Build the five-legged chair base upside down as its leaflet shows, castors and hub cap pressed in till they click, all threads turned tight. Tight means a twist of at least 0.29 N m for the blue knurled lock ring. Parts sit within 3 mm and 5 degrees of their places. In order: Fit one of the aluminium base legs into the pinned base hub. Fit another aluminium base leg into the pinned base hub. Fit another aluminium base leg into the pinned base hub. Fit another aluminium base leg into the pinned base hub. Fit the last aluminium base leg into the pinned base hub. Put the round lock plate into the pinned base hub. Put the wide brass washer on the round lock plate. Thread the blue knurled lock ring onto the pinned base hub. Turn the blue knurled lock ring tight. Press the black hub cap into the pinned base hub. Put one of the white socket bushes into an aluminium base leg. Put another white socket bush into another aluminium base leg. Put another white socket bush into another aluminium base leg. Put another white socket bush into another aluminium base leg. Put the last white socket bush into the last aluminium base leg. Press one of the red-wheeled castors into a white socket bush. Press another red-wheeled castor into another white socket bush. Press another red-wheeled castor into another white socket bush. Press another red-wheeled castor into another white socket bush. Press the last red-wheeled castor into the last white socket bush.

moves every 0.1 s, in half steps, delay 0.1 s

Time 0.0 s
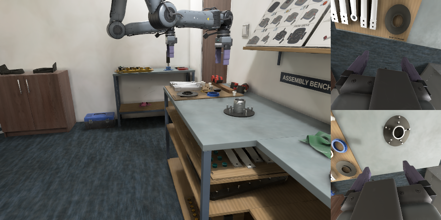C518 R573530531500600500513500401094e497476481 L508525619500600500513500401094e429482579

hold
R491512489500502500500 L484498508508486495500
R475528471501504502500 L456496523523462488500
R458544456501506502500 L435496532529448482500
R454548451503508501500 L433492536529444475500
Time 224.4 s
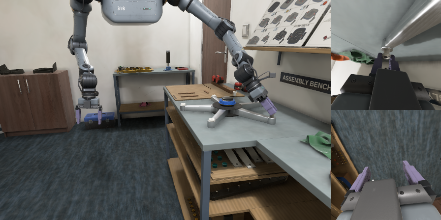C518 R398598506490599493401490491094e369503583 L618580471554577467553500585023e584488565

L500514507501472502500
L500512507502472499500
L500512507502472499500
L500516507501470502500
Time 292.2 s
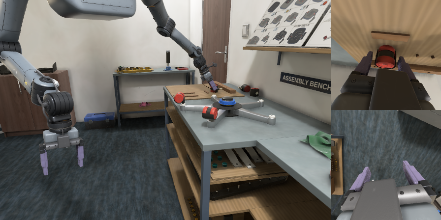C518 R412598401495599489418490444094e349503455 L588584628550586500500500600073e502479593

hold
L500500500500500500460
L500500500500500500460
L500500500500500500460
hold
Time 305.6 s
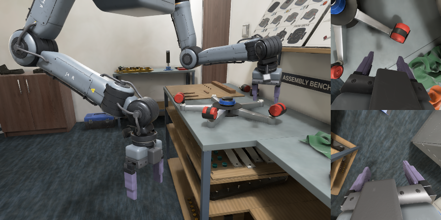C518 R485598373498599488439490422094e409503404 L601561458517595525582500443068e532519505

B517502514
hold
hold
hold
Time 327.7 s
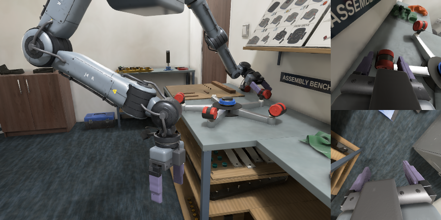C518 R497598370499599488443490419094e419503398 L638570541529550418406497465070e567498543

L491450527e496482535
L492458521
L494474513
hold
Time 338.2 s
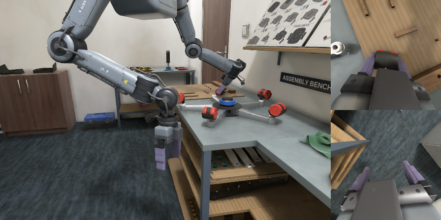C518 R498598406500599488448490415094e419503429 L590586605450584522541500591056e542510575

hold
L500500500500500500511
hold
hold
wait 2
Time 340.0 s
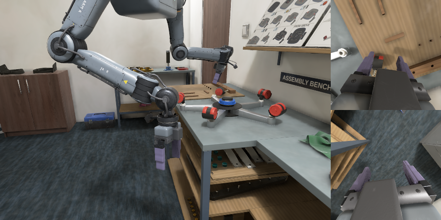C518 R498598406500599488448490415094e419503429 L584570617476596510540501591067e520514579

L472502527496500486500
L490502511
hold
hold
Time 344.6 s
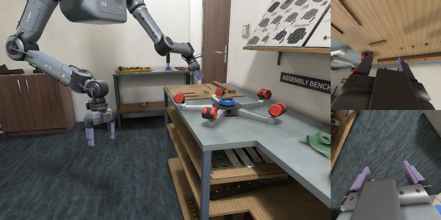C518 R429598451499599488443490418094e351503478 L568568638551583478542499591070e498506576

L551528390478498457500
L531534395482498464500
L515530419487498475500
L504522447490498485500
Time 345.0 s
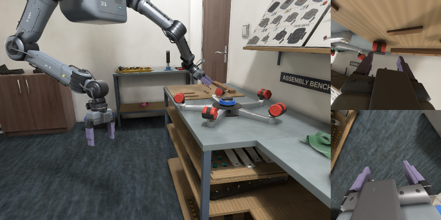C518 R429598451499599488443490418094e351503478 L579574615573560467541499591070e515487565

L498512475496500493500
hold
hold
hold
hold
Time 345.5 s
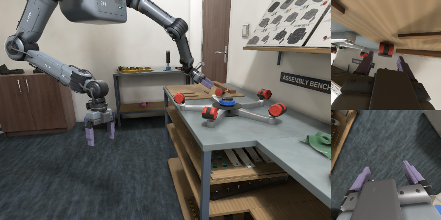C518 R429598451499599488443490418094e351503478 L579576610576555466541500591070e517484565

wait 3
L517512494
L535524485500498500500
L541526483
L537526484
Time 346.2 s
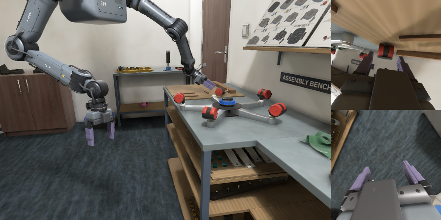C518 R429598451499599488443490418094e351503478 L583579608576555466541500591070e518484567

L534526486
L532524487
L526518488
L518512491
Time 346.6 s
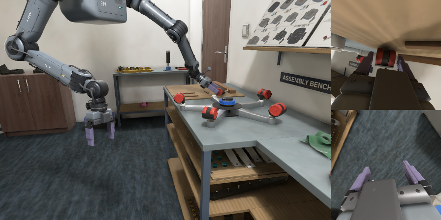C518 R429598451499599488443490418094e351503478 L591584605576555467540500592070e518486572

hold
L502502499
L500502500500500500460
L500500500500500500460
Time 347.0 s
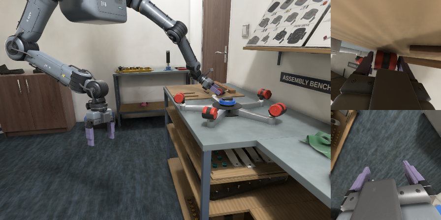C518 R429598451499599488443490418094e351503478 L593586604576555467540500592070e517487573

L500500500500500500460
hold
hold
L498500501500500500460
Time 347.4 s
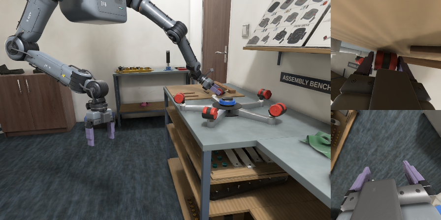C518 R429598451499599488443490418094e351503478 L594586604576555467540500592060e517487574

L500500500500500500490
L500500500500500500490
L500500500500500500490
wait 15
L502472496504504500500
L506446491511512498500
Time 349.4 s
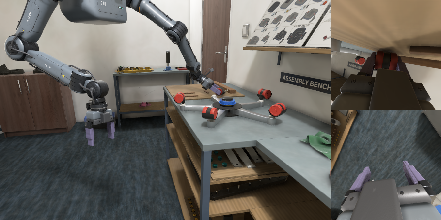C518 R429598451499599488443490418094e351503478 L593586604576555467540500592055e517487574

L523434476528532492500
L534436464544552484500
L533448458551562479500
L525460458550566475500
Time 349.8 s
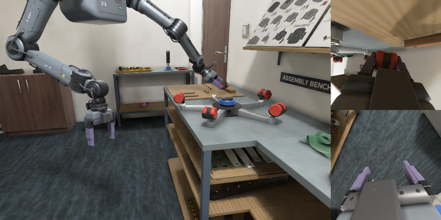C518 R429598451499599488443490418094e351503478 L598573599571559461560479577055e516485563

L516470459547568473500
L510478463546568471500
L504486465542568469500
L498490463537568465500
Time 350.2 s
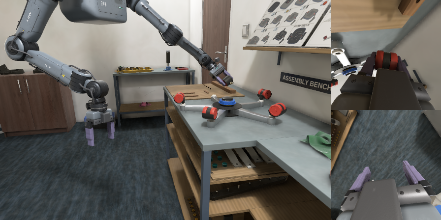C518 R429598451499599488443490418094e351503478 L602566590559563450579444524055e510492562

L493492467535570461500
L492494469532570461500
L490496469528568458500
L489496467526568455500
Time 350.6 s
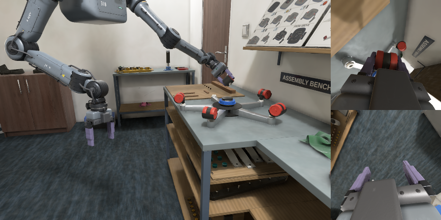C518 R429598451499599488443490418094e351503478 L601564582547564439557425466055e507496566

L487498468522568453500
L483500470519568452500
L480500472517566449500
L480498472513566446500
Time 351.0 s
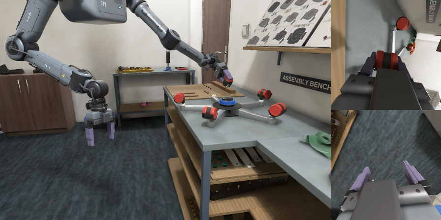C518 R429598451499599488443490418094e351503478 L598564575534561429501424435055e508497573

L477500472510566444500e509500551
L472500475506564442500e508500554
L464500478502562440500
L460502478499560439500
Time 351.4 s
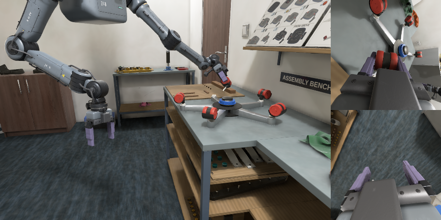C518 R429598451499599488443490418094e351503478 L592564569521556420439443445055e509498583

L452506481498556437500
L445506485496552438500
L452504488494542449500
L465504494494530464500
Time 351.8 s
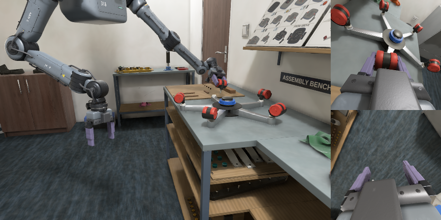C518 R429598451499599488443490418094e351503478 L582565564509548413403483480055e508499592

L482500497495516482500
L496500500
hold
hold
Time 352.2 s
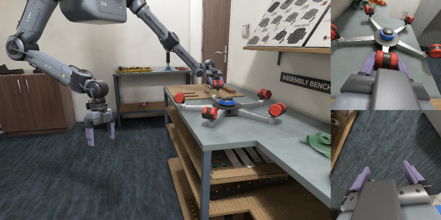C518 R429598451499599488443490418094e351503478 L577565563504544411400499495055e508499597

hold
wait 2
L502500499
hold
hold
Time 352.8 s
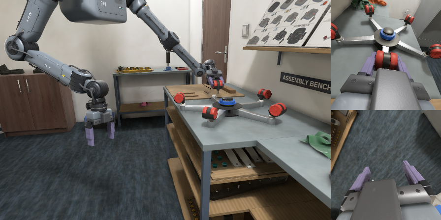C518 R429598451499599488443490418094e351503478 L577566563504545411400499495055e508499597

hold
L496500524
L494500546
L494502561
L492504558
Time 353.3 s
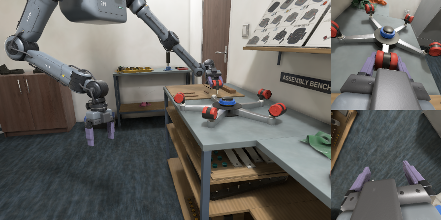C518 R429598451499599488443490418094e351503478 L576566568504545411400499495055e508498601

L494512542
L496518524
L496518509
L497516502
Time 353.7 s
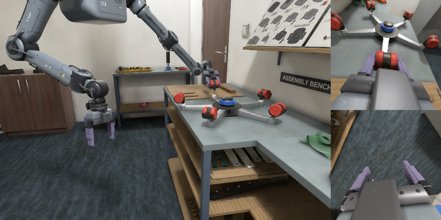C518 R429598451499599488443490418094e351503478 L575568578504544410400499495055e507497608

L502510499
L506504498e503500493
L506500501e504500491
L502500503e502502492
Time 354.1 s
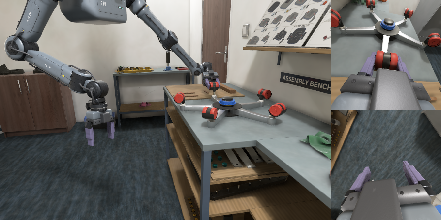C518 R429598451499599488443490418094e351503478 L575570578504544411400499495055e507497608

L498502501e500504488
L497504499e499506484
L498506497e499504491
L499510498500502500500
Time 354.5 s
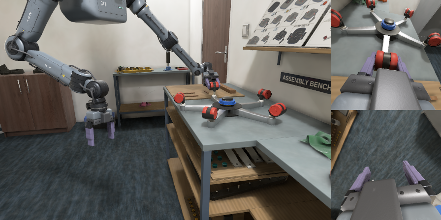C518 R429598451499599488443490418094e351503478 L575571578504544410400499495055e507498606

L499518498
L501522502
L497524499e499502498
L494524499504498502500e497506488
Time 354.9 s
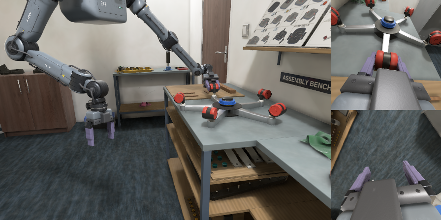C518 R429598451499599488443490418094e351503478 L575574578503544410400499496055e507498607

L492522498e496506486
L490524495504500502500e498506489
L490520492e498504494
L489516490
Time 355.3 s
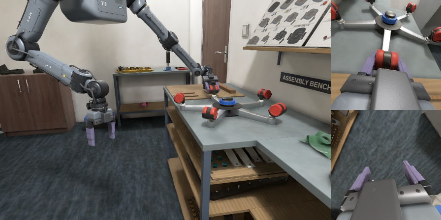C518 R430598452499599488443490418094e352503478 L575577579504547412400499495055e507498605

hold
hold
L495504492494500502500
L501496494492500498500e505496508
